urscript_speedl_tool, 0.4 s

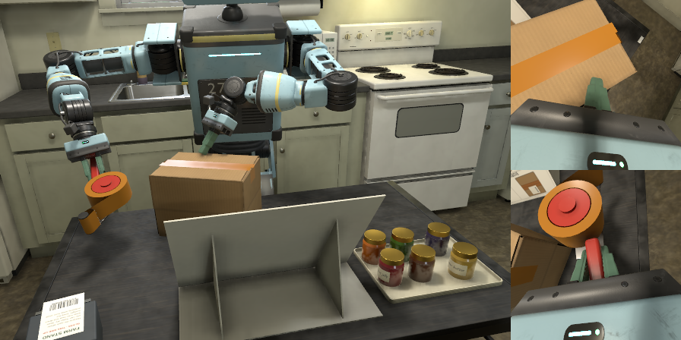R -453 436 996, 30 81 -50, -93 14 -34, 22. L -169 403 1122, -51 78 -38, -59 0 81, 0. Base. Camera 1362, -1 39 92, 100 3 0

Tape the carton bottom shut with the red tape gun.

speedl(in_tool([-0.039, 0.033, 0.129, -0.22, 0.41, -0.21]), a=5) # right
rq_move(255) # right
speedl(in_tool([0.000, 0.000, 0.000, 0.00, 0.00, 0.00]), a=5) # left
rq_move(255) # left
set_base([0.000, 0.000, 0.000])
